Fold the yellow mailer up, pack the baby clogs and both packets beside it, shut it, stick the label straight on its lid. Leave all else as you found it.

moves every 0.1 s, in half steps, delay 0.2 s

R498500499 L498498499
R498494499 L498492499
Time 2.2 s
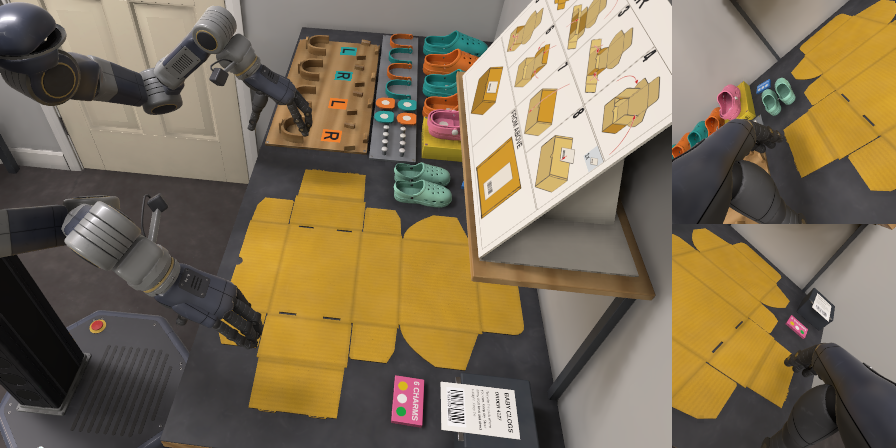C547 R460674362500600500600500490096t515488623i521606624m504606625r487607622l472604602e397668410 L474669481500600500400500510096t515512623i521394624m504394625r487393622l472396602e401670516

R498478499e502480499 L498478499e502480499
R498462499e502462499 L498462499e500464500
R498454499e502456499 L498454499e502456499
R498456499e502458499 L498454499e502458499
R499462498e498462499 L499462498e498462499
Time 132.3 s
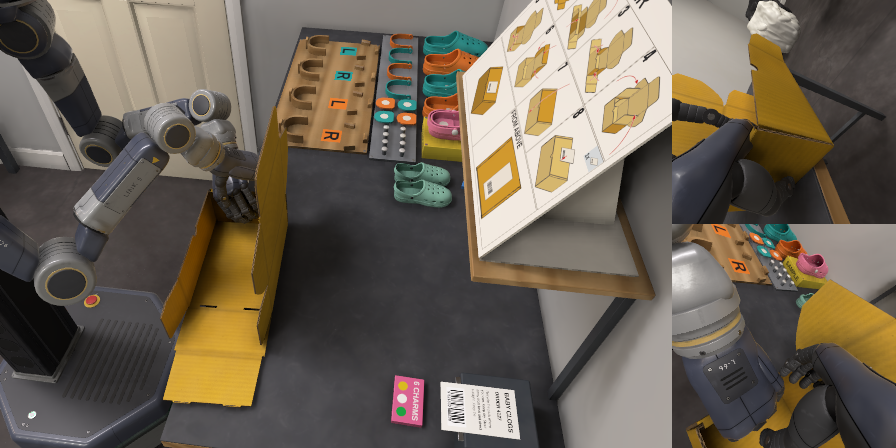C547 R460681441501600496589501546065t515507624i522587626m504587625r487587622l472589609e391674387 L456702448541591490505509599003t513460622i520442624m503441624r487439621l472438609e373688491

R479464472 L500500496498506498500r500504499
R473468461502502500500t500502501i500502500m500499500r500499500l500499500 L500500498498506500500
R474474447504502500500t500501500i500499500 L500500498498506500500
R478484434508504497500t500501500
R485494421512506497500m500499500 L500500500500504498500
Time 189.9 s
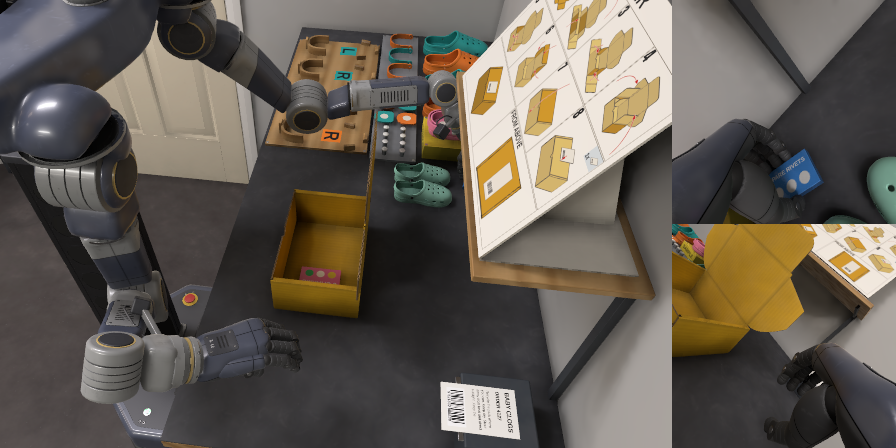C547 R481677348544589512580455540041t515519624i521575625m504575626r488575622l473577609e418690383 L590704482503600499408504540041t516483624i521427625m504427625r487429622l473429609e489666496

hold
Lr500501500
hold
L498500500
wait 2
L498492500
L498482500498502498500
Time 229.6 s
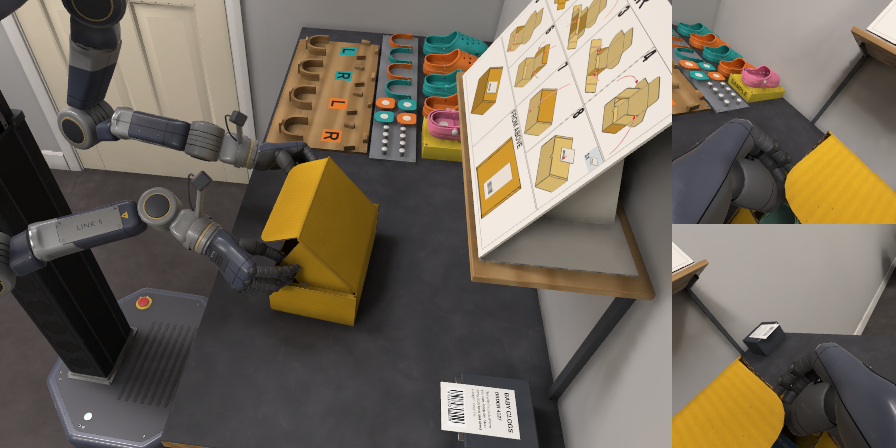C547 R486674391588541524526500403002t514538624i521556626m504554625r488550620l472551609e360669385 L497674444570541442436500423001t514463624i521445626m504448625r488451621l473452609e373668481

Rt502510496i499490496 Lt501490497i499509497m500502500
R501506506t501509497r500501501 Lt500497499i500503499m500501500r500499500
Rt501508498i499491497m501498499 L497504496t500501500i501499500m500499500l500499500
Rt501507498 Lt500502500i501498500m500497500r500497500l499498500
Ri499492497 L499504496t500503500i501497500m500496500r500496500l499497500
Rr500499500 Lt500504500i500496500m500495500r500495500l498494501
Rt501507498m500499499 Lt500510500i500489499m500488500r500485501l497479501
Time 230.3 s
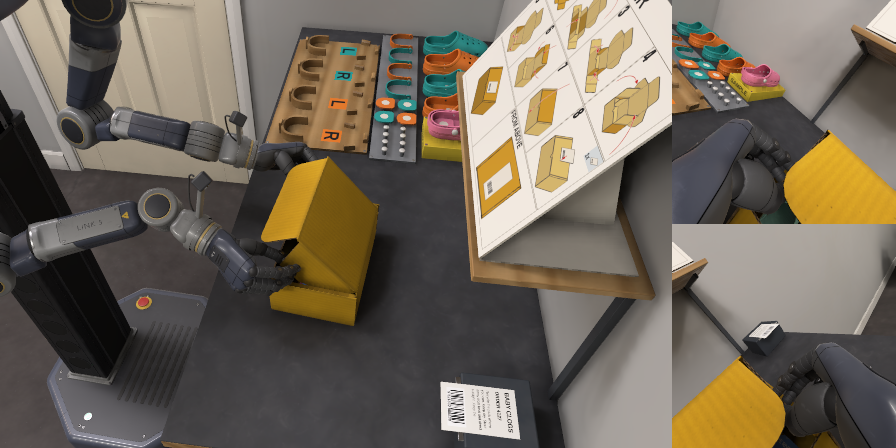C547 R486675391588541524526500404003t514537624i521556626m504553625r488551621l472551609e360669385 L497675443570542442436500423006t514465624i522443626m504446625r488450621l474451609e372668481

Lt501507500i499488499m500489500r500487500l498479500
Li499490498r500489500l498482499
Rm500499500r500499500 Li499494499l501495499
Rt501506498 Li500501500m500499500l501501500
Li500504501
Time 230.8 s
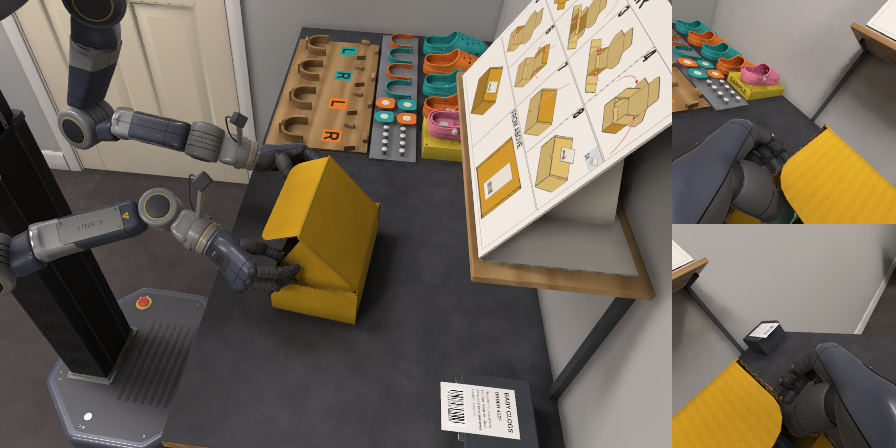C547 R486675392588542524527500404002t515537624i521555625m504554625r488550621l472551609e360669385 L497675443569542441435500424027t515474624i521429625m504433625r488434621l472428609e373668481

L496498503l500502500
L494496503i500503500
L488496504i500503500
L477492510
L466488518i500503500
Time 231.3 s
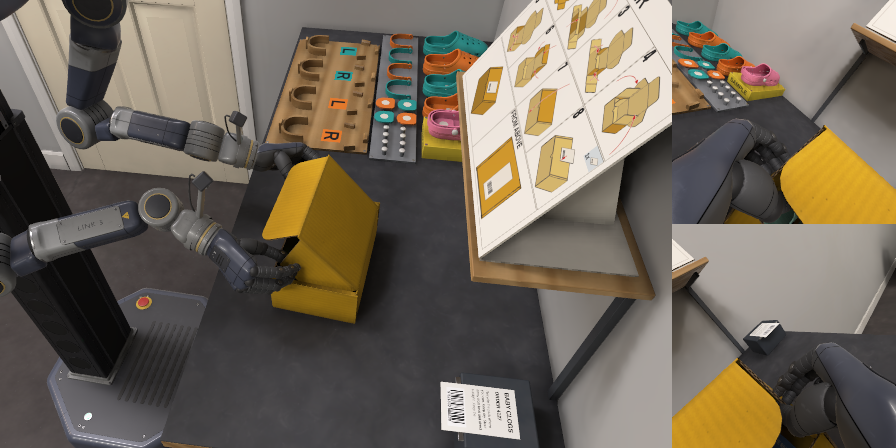C547 R486675392588542524527500404002t515538624i521555625m504554625r488549621l472551609e360669385 L496675444569542441435500424027t515474624i521431626m504432625r488433621l473430609e372668481

L467482532i500503499
L471478547i500501500
L481476560502502498500i500499500
L492472564506508497500t500504500i500495500m500496500r500496500l500496500
L498466551513520494500t500512500i500487500m500488500r500488500l500489500
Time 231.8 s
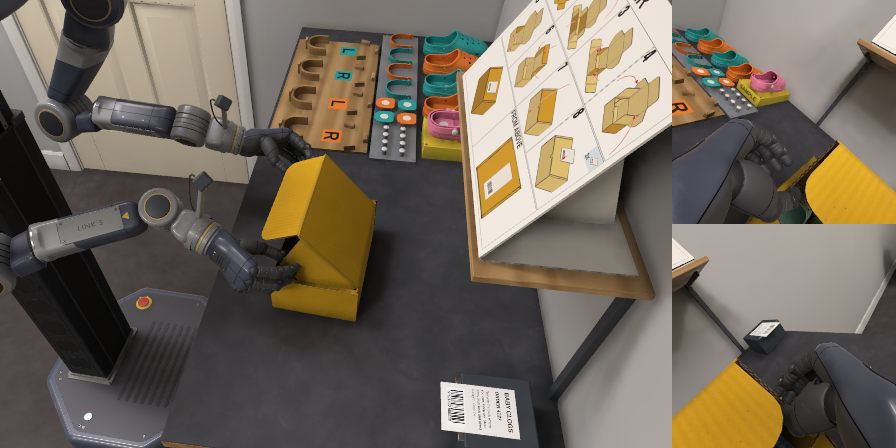C547 R486675392587542525527500404002t515538624i521555625m504553625r488549621l472551609e360669385 L489671452569542441435500424026t515474624i521434625m504432625r488433621l473430609e363663481

L503458532522530488500t500517500i500482500m500485500r500484500l500485500
L506454513531536489500m500487500r500487500
L510452498535540490500r500492500
L512448484539542494500e567522540
L512446474542540497500l500499500e586536492
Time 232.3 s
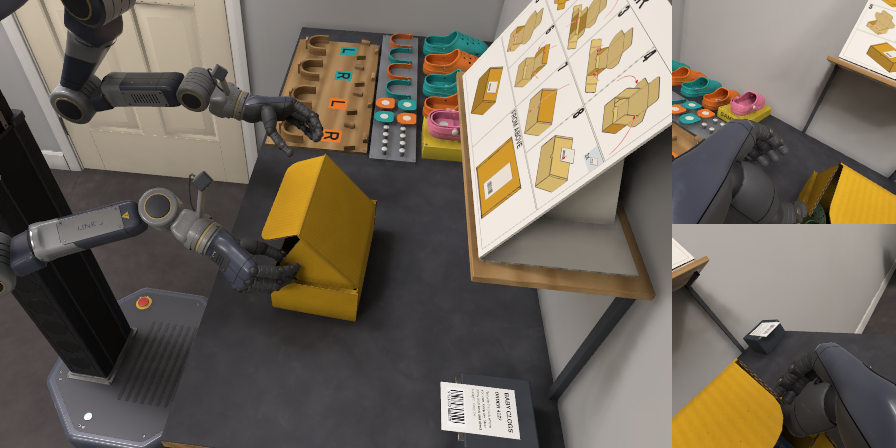C547 R486675392587542525527500404002t515538624i521555625m504553625r488549621l472551609e360669385 L489661461557550434419518444059t515490625i521416626m504416625r488416621l473415609e364662498

L511454466541534502500e595542448
L508466464537528506500l500499500e598538415
L507474467536524508500l500498500
L506482463536522510500
L506488459536518512500e592486352
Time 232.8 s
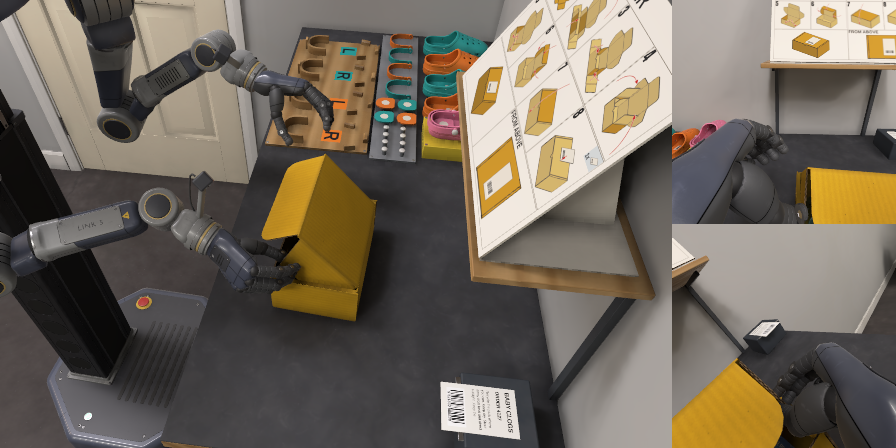C547 R486675392587542525527500404002t515538624i521555625m504553625r488549621l472551609e360669385 L491650453535573441406531483062t515492624i521415625m504415625r487414621l473413609e387671492

L507488454537518514500
L511492440541520518500
L515494427548520523500
L517498416550518524500
L517500414548514523500
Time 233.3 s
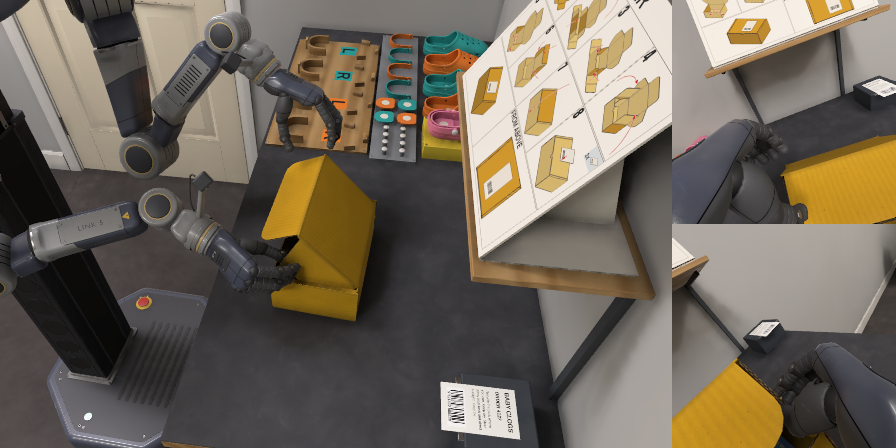C547 R486675392587542525527500404002t515538624i521555625m504553625r488549621l472551609e360669385 L493648440514594467402518510062t515492624i521415625m504415625r487414621l473412609e411667457

L513502431537510518500
L509502454524506512500
L505502479
L499500494502502502500
hold
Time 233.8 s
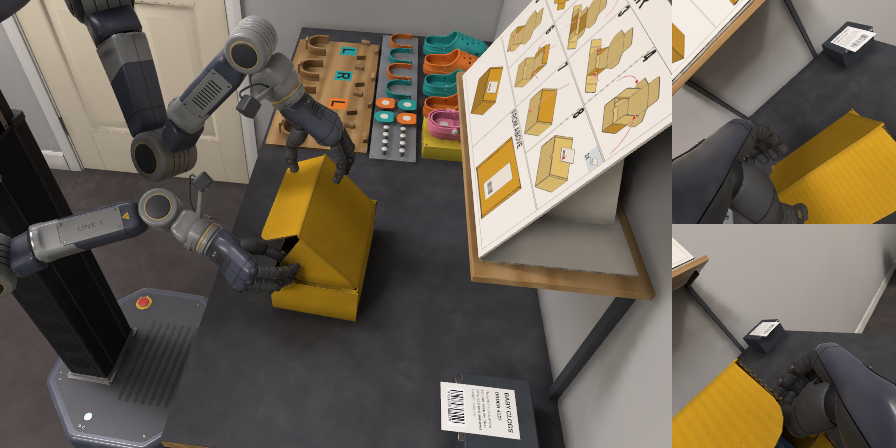C547 R486675392587542525527500404002t515537624i521554625m504553625r488549621l472551609e360669385 L496649424495600501403494522062t515492624i521415625m504415625r487414621l473412609e425654441

hold
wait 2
L500500502
L501500504
hold
L498500502
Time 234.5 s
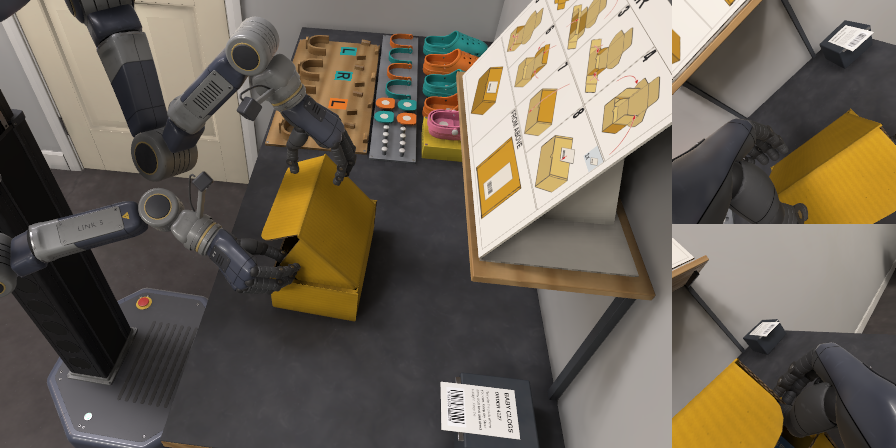C547 R486675392587542525527500404002t515537624i521554625m504553625r488549621l472551609e360669385 L496649424494600501403494523062t515492624i521415625m504415625r487414621l473412609e425654441

hold
hold
Rt500507498i499491497r500499500 L496506503500498498500t500499500r500505500l500505500
Rt500508498m500498499 L494512503499498496500t500495500i500503500m500502500
L491524506499498494500t500497500m500503500r500503500l500502500
Rt500506498i500493497m500499499 L487532508499496494500t500498500i500502500m500501500r500501500l499500500
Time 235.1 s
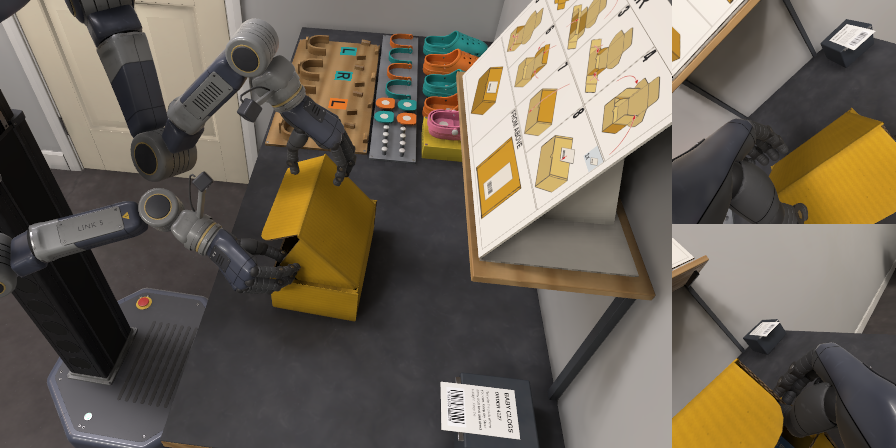C547 R486675392587542525527500404002t515537624i521554625m504553625r488549621l472551609e360669385 L496650424495600501403495522062t515491624i521415625m504415625r488416622l473415609e425654441

Rt500502499i500498499m500500501 L487534510499496494500t500493500i500504500m500503500
Rt500499500i500501500m500501500r500501500l500501500 L489530508497498494500t500499500i500501500m500501500l500501500
Rt500498500i500502500m500503500r500503500l500503500 L491520506497498496500t500494500i500504500m500503500
R496500501t500497500i500503500m500504500r500504500l500504500 L495508505500498498500t500502500i501500500m500501500
R492498499t500496500i500504500m500505500r500505500l500505500 Li500499500
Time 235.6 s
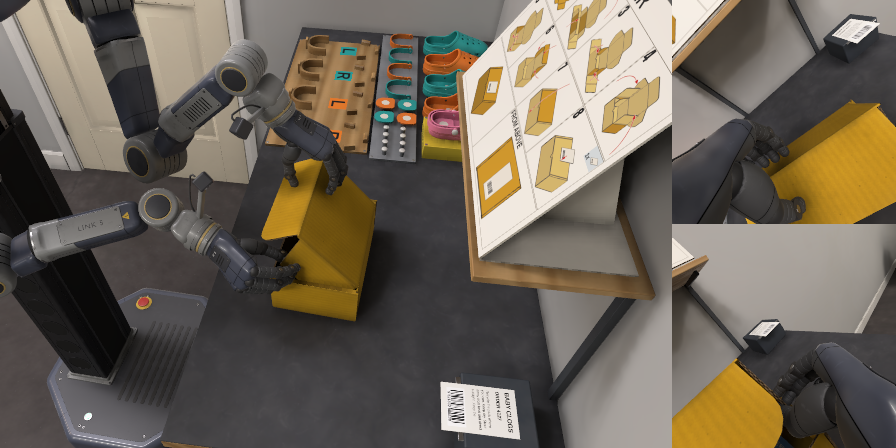C547 R486675392587542525527500404004t515536624i521555625m504553625r488549621l472552609e360669385 L494658426500600499402500520052t515485625i521419625m504418626r488418622l472416609e418661448

R488494500t500491500i500510500m500512500r500514500l500514500 Lt499504500i500499500
R476490500t500493500r500512500 L498500500t500503500
R463486496 L498502500500500498500t500503500i500499500m500498500r500499500l500498500
R455480483i500503500r500506500l500505500 L496504501499500494500t500501500
R454478467498500500500i500500501m500499500r500503500l500502500 L496510501499500492500l500499500e480510513
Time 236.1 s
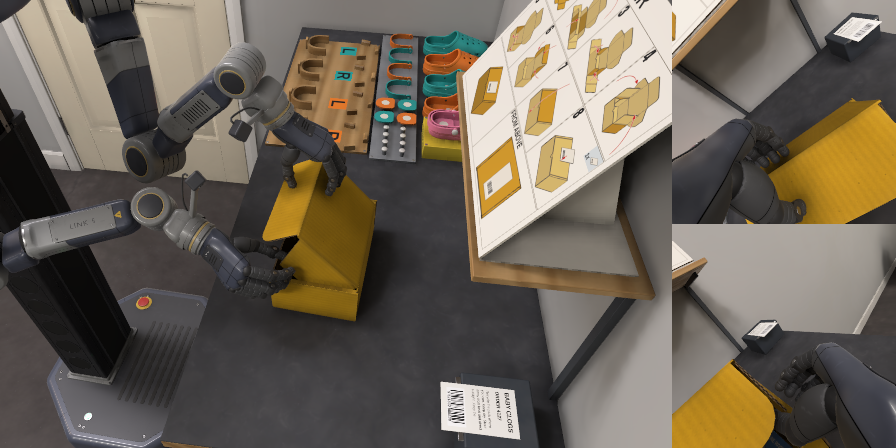C547 R482674392587542525527501404024t515527624i521565625m504566625r488563621l472566609e357668386 L494659426501600499402501519054t515488625i521419625m504419625r488418622l473417609e416662449

R465478449494498501500m500499500 L496518501498500488500e472516525
R488482435488496500500t500501500i500499500 L496524501497500484500e466524540
R523494429472490502500t500501500 L496526503495500483500e463526548
R556504432458484503500 L496524503495500481500t500498500i500501500m500501500r500504500l500504500
R578512433448482504500 L496522501497500478500t501493500i500503500m500502500r500506500l500506500
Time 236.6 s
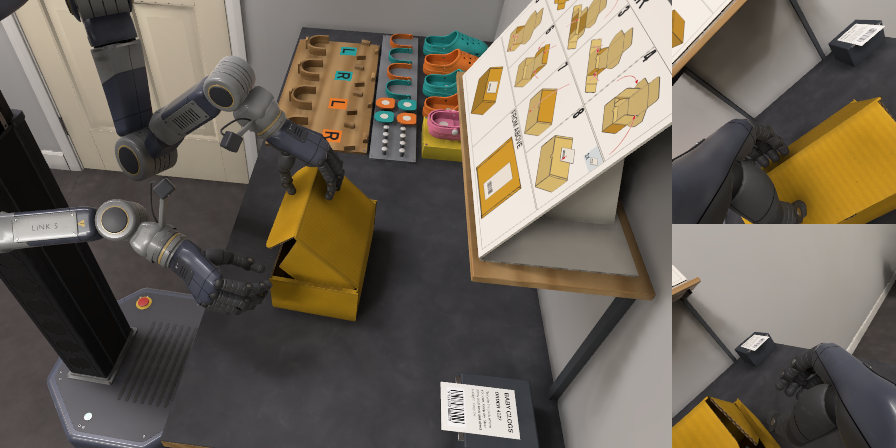C547 R475669379586545524530494405024t515527624i521566626m504566625r488567621l472569609e345662390 L494663426512599498403512519056t515489625i521418625m504417625r488417621l473415609e411666455

R591518433442480503500 L496520501496500476500t500492500i500504500r500505500
R597520434439480502500 L494518503494500475500i500504500m500503500r500503500l500503500
R591522437441480501500 L494518503494500475500t500493499i500504499m500504499r500501500l500503500
R571518450454484501500 L496514503495500481500i500505499r500501500
R551514465466490501500 L496510501498500486500t500494499i500505500m500503500r500502500l500503500
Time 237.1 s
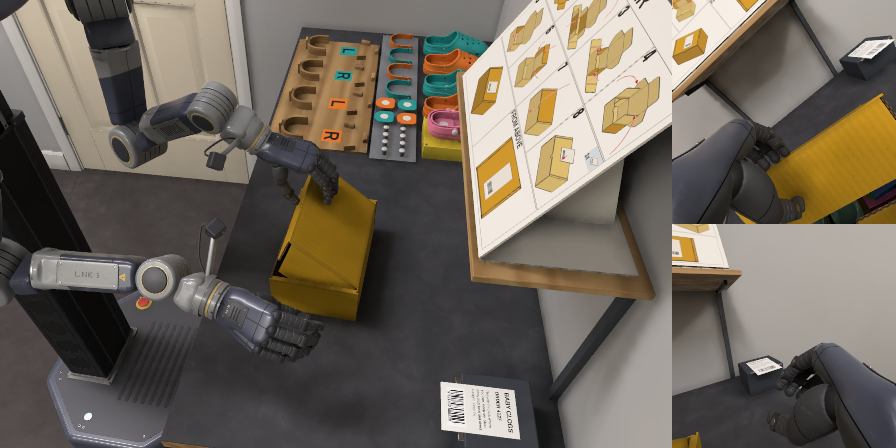C547 R498674360581557513546450427024t515527624i521566625m504566625r488567621l472569609e365670383 L493667426533594493407533518049t515484625i521421625m504420625r488423622l473421609e401671471

R540514473474492500500 L496510501498500490500
R539512476476492500500 L496510501498500490500m500503500r500501500l500502500
R544512473473490498500e545502475 L496510503498500490500t500498500i500502500m500501500
R555518465465488497500e554498455 L494514503498500490500t500499500i500501500
R567526451455486497500e568494445 L492516503498500490500
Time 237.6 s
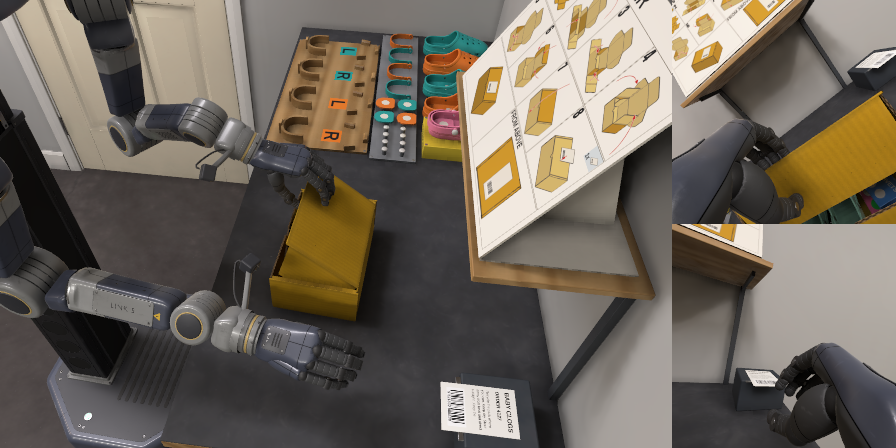C547 R512679351580559504553432449024t515527624i521566625m504566625r488567621l472569609e380672380 L493669426544589491413545517043t515481624i521423625m504422625r488424622l473425609e397672481

R572528454453486495500e577486449 L492518503498500490500t500499500
R571530462455486495500 L492518503496500490500t500499500i500501500
R556524471465488495500 L490518504497500492500t500501500i500499500m500499500r500499500l500498500
R532514485479492497500 L490518504499500496500
R513506494491498497500 L490516502i500499500m500499500r500498500
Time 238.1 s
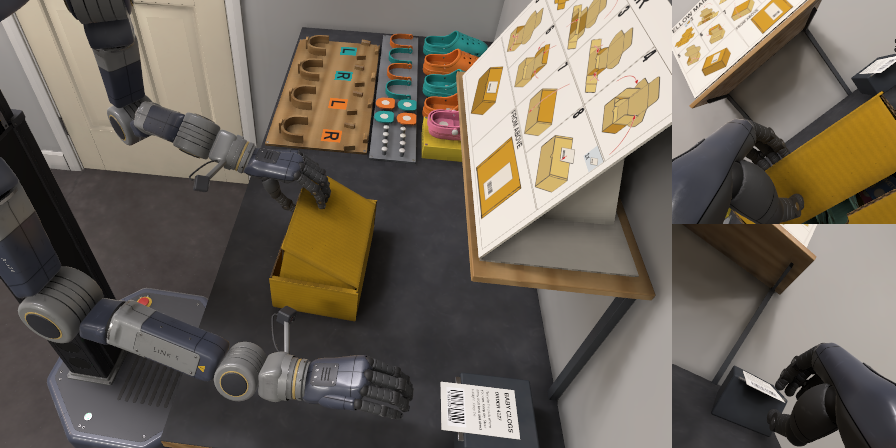C547 R530686339583555491554417487024t515527624i521566625m504566625r488567621l472569609e398670367 L492673426553584489417554516045t515482624i521423625m504422625r488424622l473425609e394672491

L490512504t500502500i500498500m500498500r500497500l500498500
R498498502500500500500 L490510504500500502500t500509500i500491500m500491500r500490500l500490500
L490508502501500504500t500511500i500491500m500490500
L488508502501500506500t500510500i500492500m500491500r500494500
L488506502501500506500t500503500m500497500
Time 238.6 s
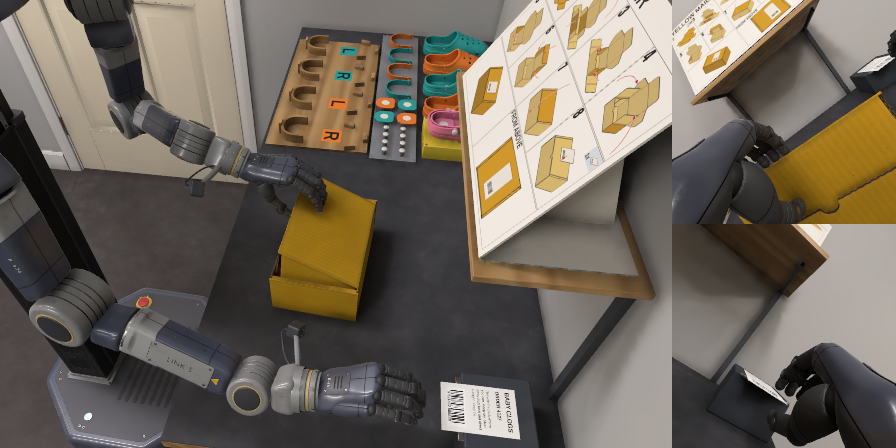C547 R533687338584553490553415493024t515527624i521566625m504566625r488567621l472569609e404668364 L489675427553584489418554516059t515489624i521415625m504415625r487416622l473417610e393671495

L486506504501500508500t500499500m500502500l500499500
L483512505502500510500i499502500r500502500l500499500
L481518505502500514500t500498500i499503500m501505500l500498500
L480524503505500517500i500504500r500502500
L480526503505500517500i500504500m501505500
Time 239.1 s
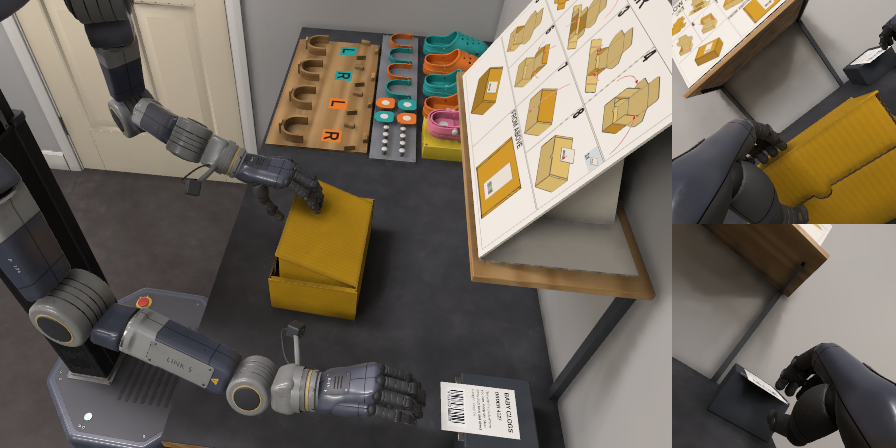C547 R533687338584553490553415493024t515527624i521566625m504566625r488567621l472569609e404668364 L486678427547588490414548517069t515494624i521409625m504409625r487412622l473413609e393671496

L483528505503500516500i500504500m500505500
L488528504502500512500
L492524503501500508500i500501500m500505500
L494518503r500499500
L496512503m500505499
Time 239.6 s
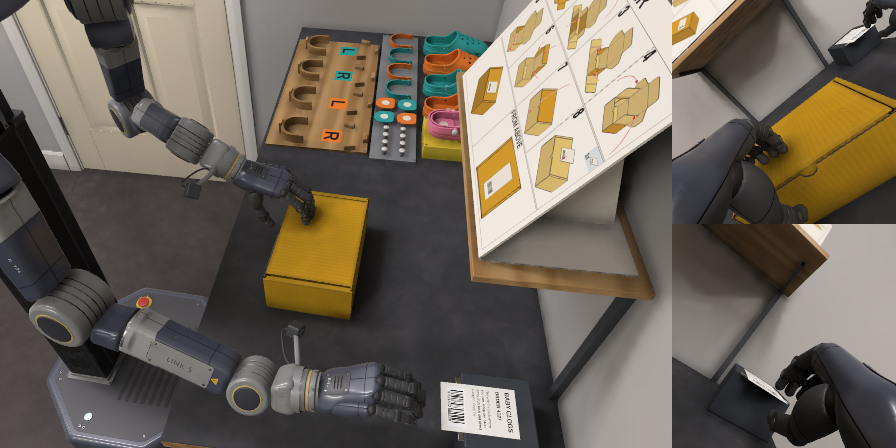C547 R533687338584553490553415493024t515527624i521566625m504566625r488567621l472569609e404668364 L482685428535593493408536519065t515493624i521414625m504411625r487414622l473411609e393671496

L498510500
Lm500507500
hold
Lm500508500
hold
R504500499
R512500500 Lm500508500
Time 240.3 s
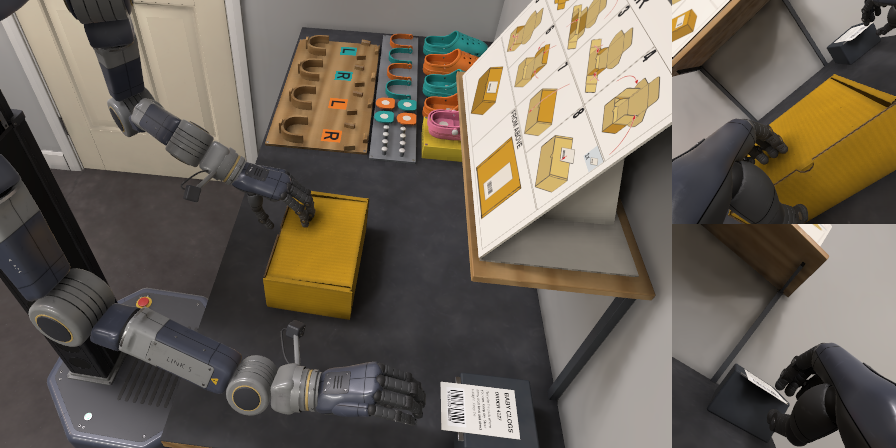C547 R533687338584553490553415493024t515527624i521566625m504566625r488567621l472569609e404668364 L481686428535593492409536518065t515493624i521414625m504411625r487413622l473411609e392671497

R524504498 Li501500501m500509501
R538506494
R546506495t500504500i500495500m500496500r500496500l500494500
R546504495 Lm500510500
R540502496t500504500i500495500m500496500r500496500l500494500 L498510502
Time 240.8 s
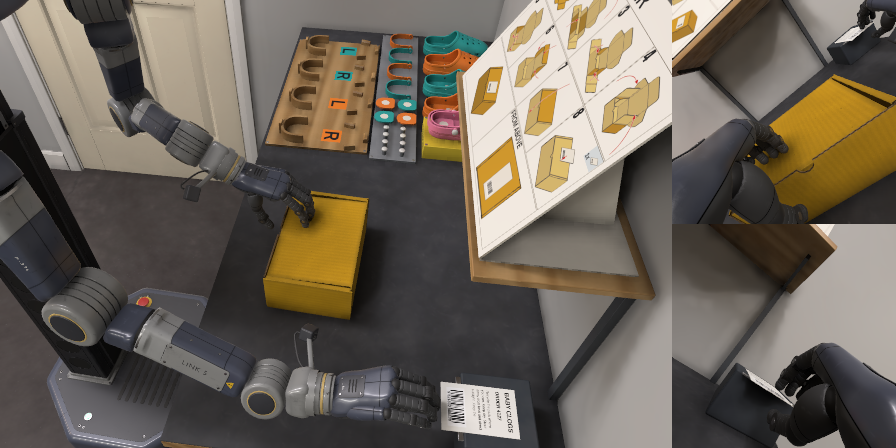C547 R540688337584553490553415493024t515528624i521566625m504566625r488567621l472569609e410665363 L481686428536593493409536519065t515493624i521414626m504411625r487413622l473411609e393671497

R530500497t500503500i500495500m500496500r500496500l500494500 Li500500499
R520500501t500503500i500495500m500496500r500496500l500494500
R510498500t500503500i500499500m500496500r500496500l500494500
R504500501t500504500m500496500r500495500l500494500
Rt499504500m500501500r500495500 Lm500510500
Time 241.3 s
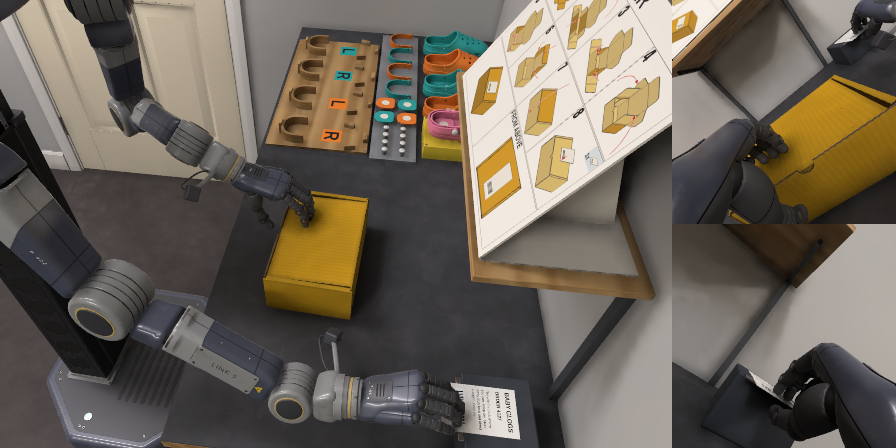C547 R549689336584553490553415493011t515533624i521558626m504559625r488560621l472558610e423658361 L482686428536593492409536519065t515493624i522414625m504412625r487413622l473411609e392671497

Rt499504500i500501500r500495500
Rt500504500r500495500
Rt500504500r500500499
R498502500t500505500r500501499
Rt501502499i500499499r500499499l500503500 Lm500511499
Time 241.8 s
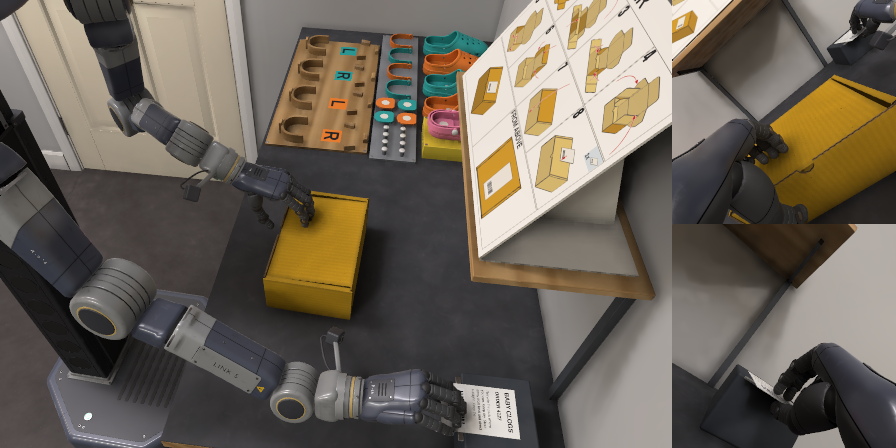C547 R549688336584553490552415493007t515538624i521560626m504560625r487555622l472553610e424657361 L481686428536593492409536519065t515493624i522414625m504412626r487413622l473411609e392671497

Rt501505498i500496499m500499500r500499499
Rt501508497i500493498m500497499r501498499
Rt501509497m500497499
hold
R498500500i499494498m500496499 L496508503m501511499
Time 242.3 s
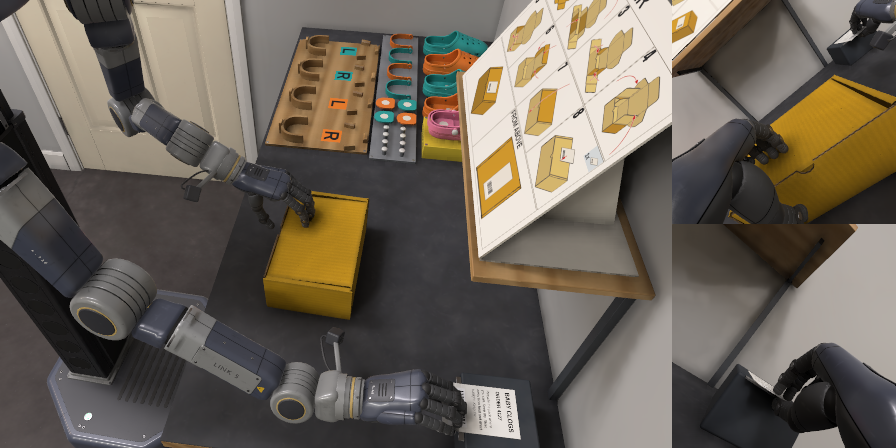C547 R549689336584553490553415493001t515543623i521558625m504559625r487557621l472556610e424657361 L482686428536593492409536519065t515493624i522414625m504412625r487413622l473411609e392671497

R498496500t500505498 L496502503
R496488501 L502490502501502506500t500493500i499508500m500511500r500507500l500506500
R496478501i500494498l500499500 L514472498499508506500t500488500i499513500m500513500r500512500l500511500
R494464501 L525454494497516507500t500488500i500512500m499510500r500512500l499511500
R492448501t500506498r499500500 L539442494495528507500t500495500i500505500m500505500r500505500l499503500
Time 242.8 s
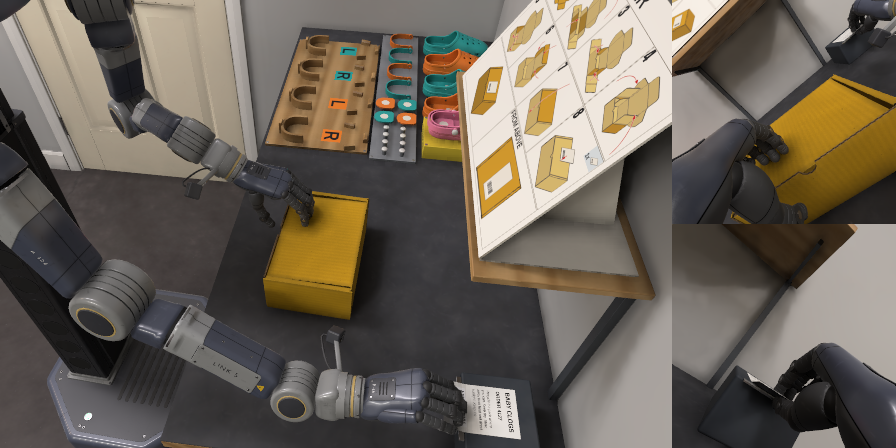C547 R549687336584553490553415493000t515544623i520557625m504558625r488556621l472556610e423658361 L482685428533594492408534520055t515489624i521418625m504421625r487417622l473416610e393671496

R490438504t500505498m500498499 L554442495493540505500t500501500i500499500m500499500r500506500l500505500
R491434506 L562450498490550504500t500497500i500502500m500501500r500503500l500503500
R488434512 L565462502488556502500r500502500
R478440526498498502500r501500500 L558474507488560498500t500497500i500502500m500501500e581480414
R468448542 L547484513491562495500
